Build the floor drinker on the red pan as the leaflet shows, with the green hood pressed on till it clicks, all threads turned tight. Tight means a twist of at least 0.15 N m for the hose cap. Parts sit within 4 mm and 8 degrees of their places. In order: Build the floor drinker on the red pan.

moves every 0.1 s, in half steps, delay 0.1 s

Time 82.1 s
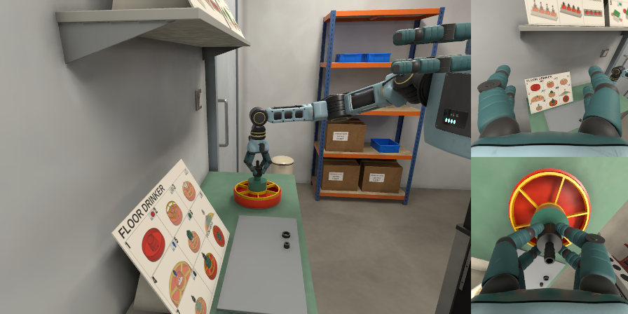C518 R521607535500600500595500531016t519484630i519517630m481517630r481483630e598544533 L560497364411507545545499589112t519566631i519434631m481434631r481566631e668521299

R502500501499406502500t500492501i500509501m500509501r500491501e499490506
R503498499499376502500t500495501i500506501m500509501r500495501
R503498499500364500500i500502501m500503501r500498501
R503498497500360500500
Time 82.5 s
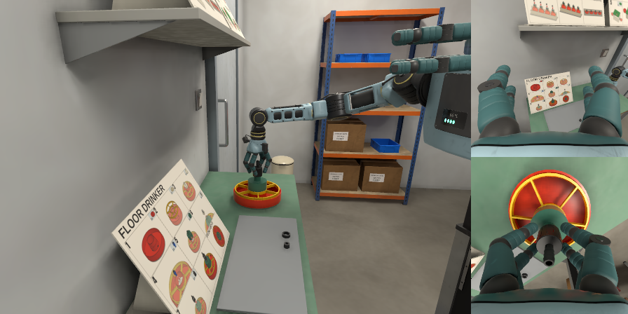C518 R521607536500600499566501575034t519475631i519525631m481526631r481475631e598543534 L559497364411507545545499589112t519566631i519434631m481434631r481566631e667521299

R503498499500358500500m500498500
R501498498499358502500
R503498499499358502500
R503498499500358500500
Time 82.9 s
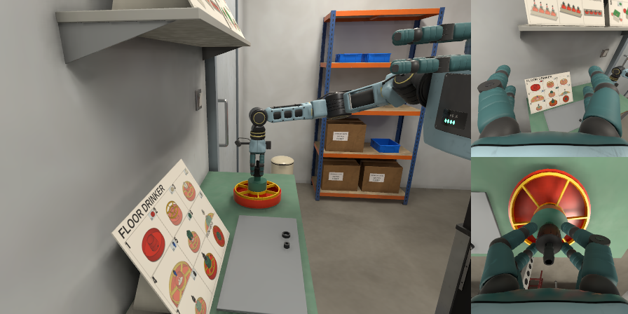C518 R521607535500600499490501599034t519475631i519525631m481525631r481475631e597542534 L559497364411507545545499589112t519566631i519434631m481434631r481566631e667521299

R503498499500358500500
R503498499500358500500
R503498497500358500500e496490500
R503498499500358500500
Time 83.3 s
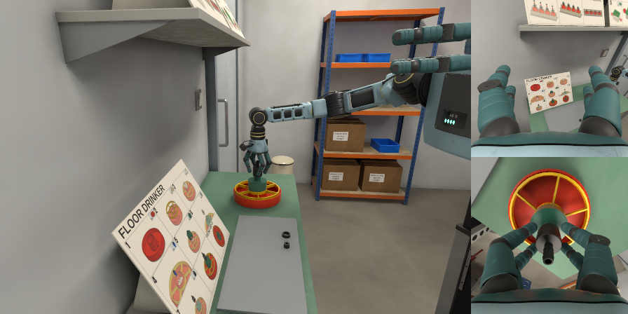C518 R521607535500600500420500560034t519475631i519525631m481525631r481475631e597541535 L559497364411507545545499589112t519566631i519434631m481434631r481566631e667521299

R503498499500358500500
R504500500500358500500
R504498500500358500500
R503498499500358500500
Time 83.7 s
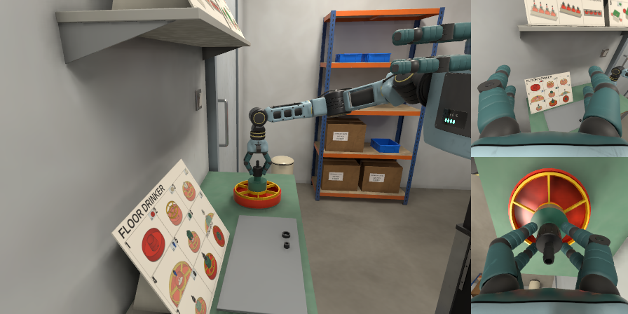C518 R521607535500600500402500481034t519475631i519525631m481525631r481475631e597540535 L559497364411507545545499589112t519566631i519434631m481434631r481566631e668521299

R503498499500360500500
R503498499500360500500
R504498500500358500500
R504498502500358500500
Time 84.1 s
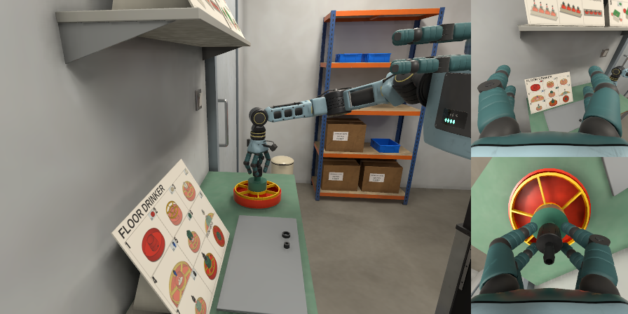C518 R521607535500600500439500421034t519475631i519525631m481525631r481475631e597540535 L559497364411507545545499589112t519566631i519434631m481434631r481566631e668521299

R504498502500358500500
R503498499500358500500
R503498499500358500500
R503500499500358500500e497492501
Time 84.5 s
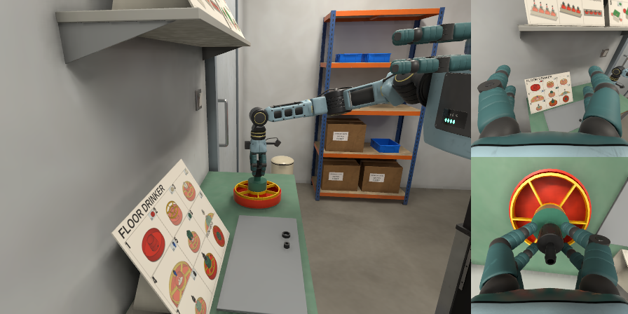C518 R522607536500600500517500401034t519475631i519525631m481525631r481475631e597539535 L559497364411507545545499589112t519566631i519434631m481434631r481566631e668521299

R502500501502358501500
R500498500502358501500
R503498499500366500500
R503498499500404500500
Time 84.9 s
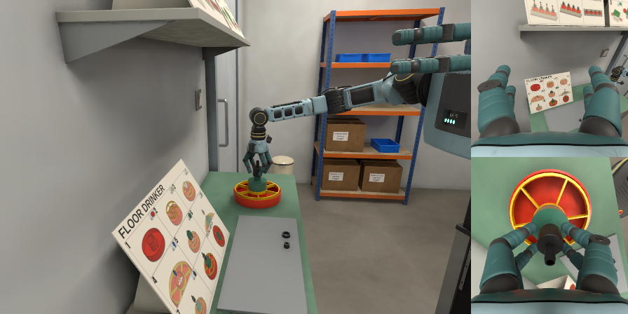C518 R521607536500600501584501446034t519475631i519525631m481525631r481475631e597538536 L559497364411507545545499589112t519566631i519434631m481434631r481566631e668521299

hold
hold
hold
hold
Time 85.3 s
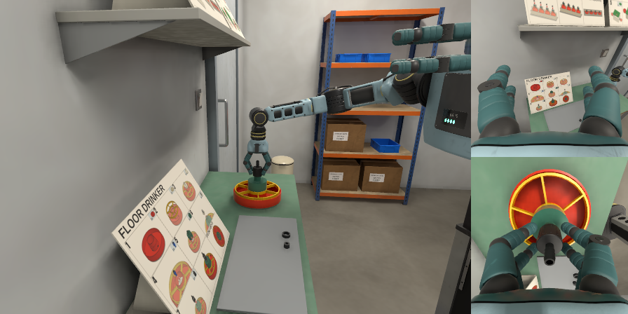C518 R521607536500600500599500485034t519475631i519525631m481525631r481475631e597538536 L559497364411507545545499589112t519566631i519434631m481434631r481566631e668521299

hold
R503498499500502500500t500511501i500487500m500488500r500512500
R503498499500504500500
R503498499500506500500t500509500i500495500m500492500r500509500
R503498499500516500500t500504498i500492497m500491497r500508497
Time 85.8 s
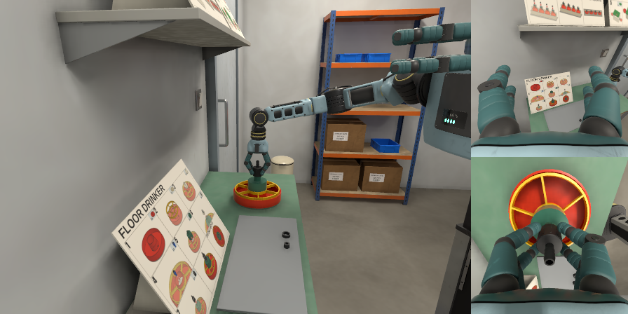C518 R522607536500600500599500484016t519484632i519516632m481518632r481482632e597538536 L559497364411507545545499589112t519566631i519434631m481434631r481566631e668521299

R503498499500552500500t500509495i500483492m500482492r500517492
R503498499500594500500t499512494i500477489m500477489r500522489
R504496500500624500500i500479490
R504496500500636500500t499512495i500477488m500476488r500523489
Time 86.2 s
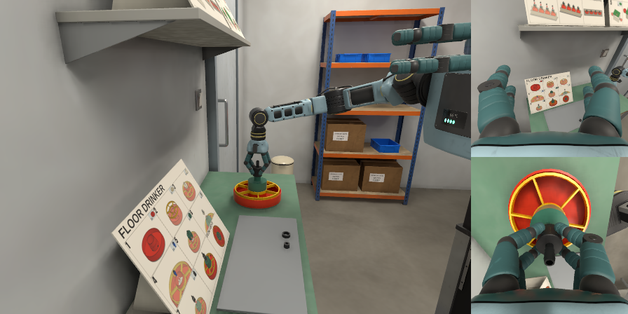C518 R522607535500600500587500451011t519486630i519514631m481516631r481485630e597538536 L559497364411507545545499589112t519566631i519434631m481434631r481566631e668521299

R504496500502640501500t500514494i500475486m500474486r500525487
R503496497502642501500t500515492i500472484m500471484r500528484
R503496497502642501500e496500498
R503496497500642500500
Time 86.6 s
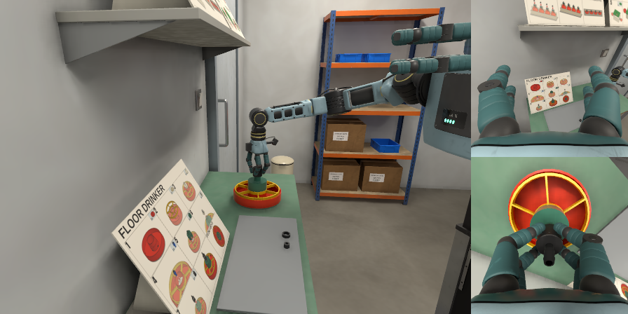C518 R522608535500600501525501403010t519487629i519514630m481515630r481485630e597539536 L559497364411507545545499589112t519566631i519434631m481434631r481566631e668521299

R503496497500640500500
R503496497500642500500
R503496497500642500500
R503496497500642500500
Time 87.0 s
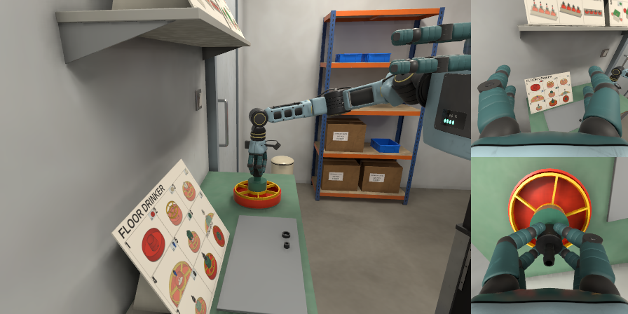C518 R522608535501600501446501416010t520487629i519513630m481515630r481485630e597540535 L559497364411507545545499589112t519566631i519434631m481434631r481566631e667521299

R503496497500640500500
R503496497500640500500
R503496497500642500500
R503496497500642500500e497500497
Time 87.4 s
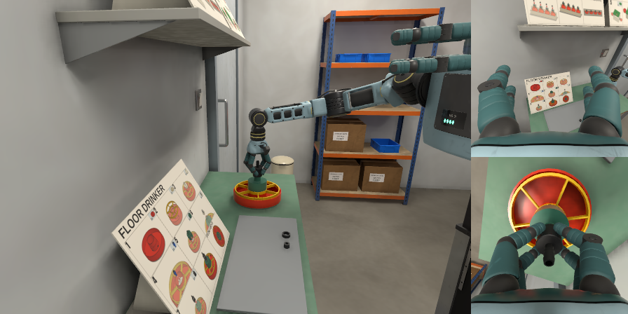C518 R521608535501600500402501482010t520487629i519513630m481515630r481485630e597541535 L559497364411507545545499589112t519566631i519434631m481434631r481566631e667521299

R503496497500642500500
R501496498500642500500
R501496498500642500500
R501496498500642500500t499514494
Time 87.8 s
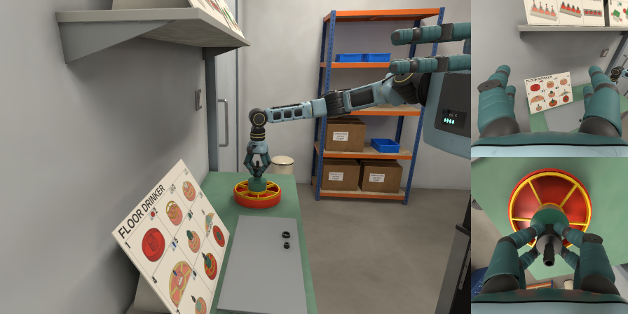C518 R521608535501600500421501561010t520487629i519513630m481515630r481485630e597541534 L559497364411507545545499589112t519566631i519434631m481434631r481566631e668521299

R501496498502640501500
R501496498502640501500
R501496498501642503500
R503496499499642502500e499502502
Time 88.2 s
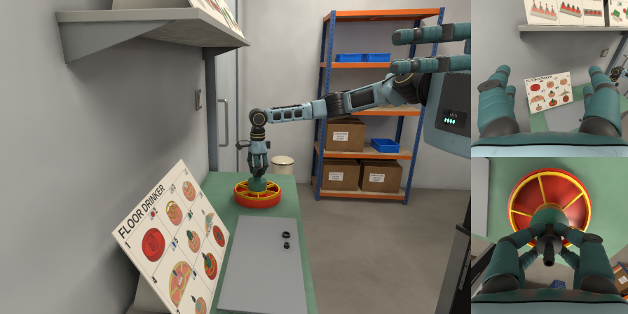C518 R521608535501600500490500600010t519487629i519513630m481515630r481485630e597543534 L559497364411507545545499589112t519566631i519434631m481434631r481566631e668521299

R503496499499642502500
R503496499500642500500
R503496499502642501500
R503496499502634501500
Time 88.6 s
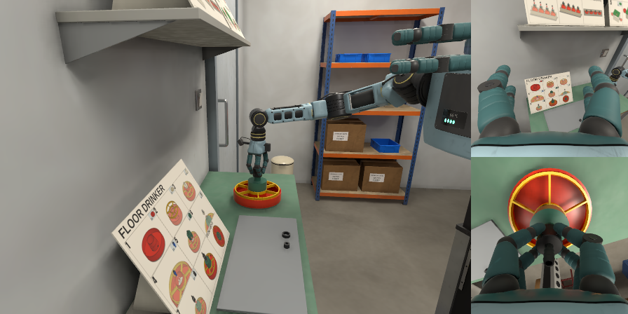C518 R521608535500600499567500574010t519487629i519513630m481515630r481485630e598543534 L559497364411507545545499589112t519566631i519434631m481434631r481566631e667521299

R503496499502594501500
R500494500500552500500
hold
hold
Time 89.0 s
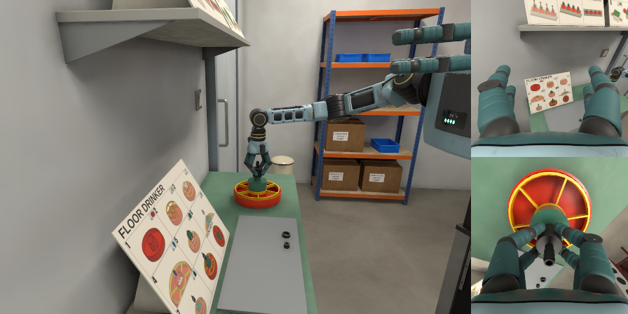C518 R521608535500600500595500532010t519487629i519513630m481515630r481485630e598544533 L559497364411507545545499589112t519566631i519434631m481434631r481566631e668521299

hold
hold
R502494501501496503500t499507497i500485493m500485493r500515493
R502494501501494503500t500499500i500499500m500499500r500499500
R502496501499492502500t500498500i500502500m500502500r500498500
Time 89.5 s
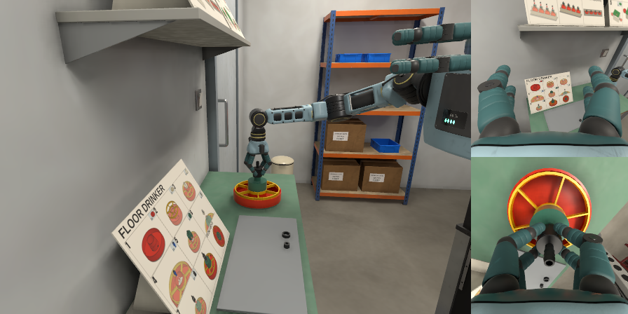C518 R521608536500600500595500531011t519486629i519514630m481515630r481484630e598544534 L559497364411507545545499589112t519566631i519434631m481434631r481566631e667521299

R501496498500484500500t500496500i500504500m500504500r500497500
R501496498500448500500t500492501i500508500m500508500r500493500
R501498498500408500500t499491501i500509500m500508500r500492500
R502498501500376500500t499494501i500508500m500507500r500495500
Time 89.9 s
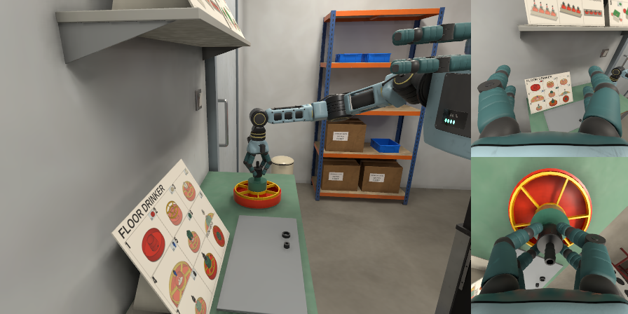C518 R521608535500600500588500547025t519480630i519521631m481522631r481479631e598544534 L559497364411507545545499589112t519566631i519434631m481434631r481566631e668521299

R503498499500364500500i500503500m500503500
R503498499500360500500e497488503
R503498499500358500500m500499500
R503498499499358502500
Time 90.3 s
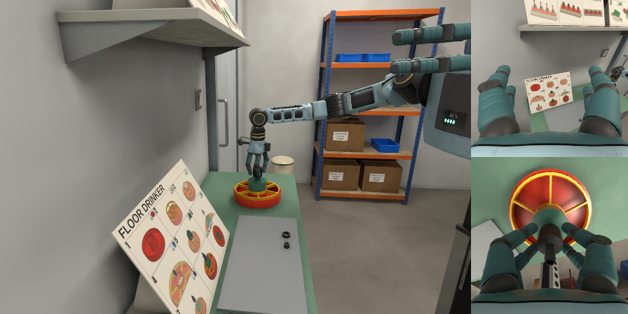C518 R521608535500600500530500596034t518476631i519526631m481526631r481475631e597542534 L559497364411507545545499589112t519566631i519434631m481434631r481566631e667521299

R503498499500358500500
R503498497500358500500
R503498497500358500500
R503498497500358500500
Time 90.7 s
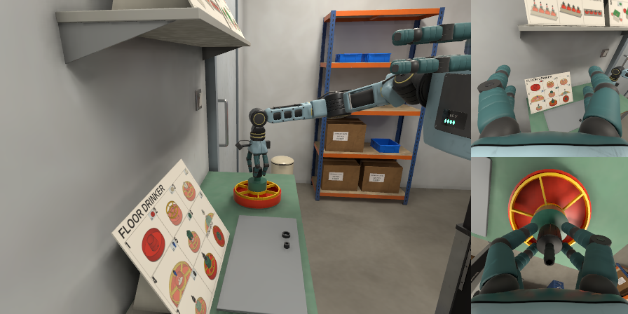C518 R521608535500600500450500586033t518476631i519525631m481525631r481475631e597542534 L559497364411507545545499589112t519566631i519434631m481434631r481566631e667521299

R503498499500358500500
R503498499500358500500
R503498499498360499500
R504498500498360499500
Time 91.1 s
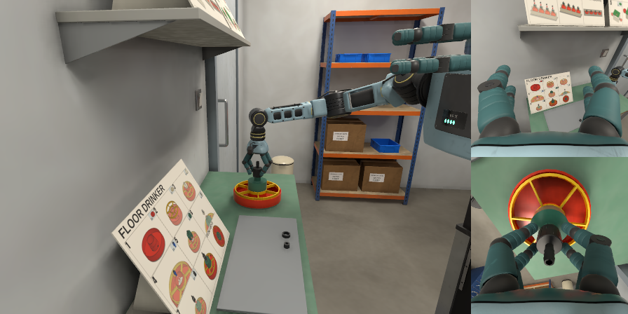C518 R521608535500600500402500521033t518476631i519525631m481525631r481475631e597541535 L559497364411507545545499589112t519566631i519434631m481434631r481566631e667521299

R504500500500358500500
R504498500500358500500e497490501
R504498500500358500500
R504498500500358500500
